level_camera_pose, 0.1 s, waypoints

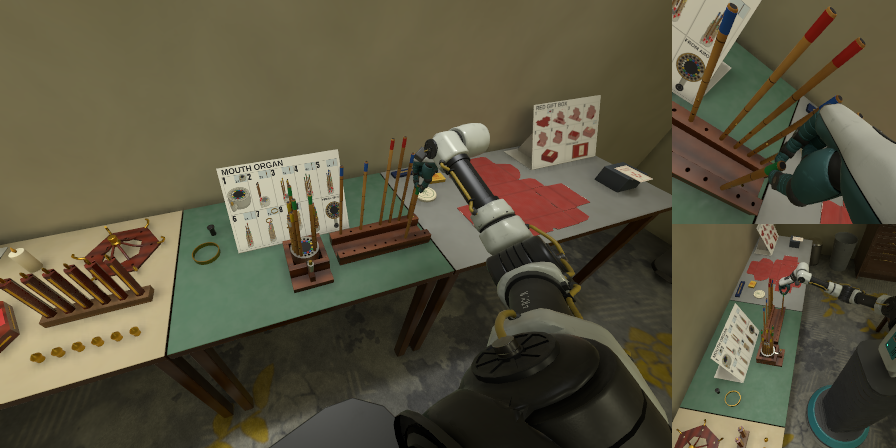R 248 493 668, -1 100 0, -31 0 95, 0, tips 15 35 124, 16 56 125, 7 45 63, -10 42 56, -22 42 51. Base. Head -32 44. Camera 762, 0 70 72, 100 0 0
R562623417499600500469500595000t500500500i500500500m500500500r500500500l500500500 B500500500 E500500

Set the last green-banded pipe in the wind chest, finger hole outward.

R562624417500600500471500596000t500499500i500501500r500499500l501499501 B499501500 E500497
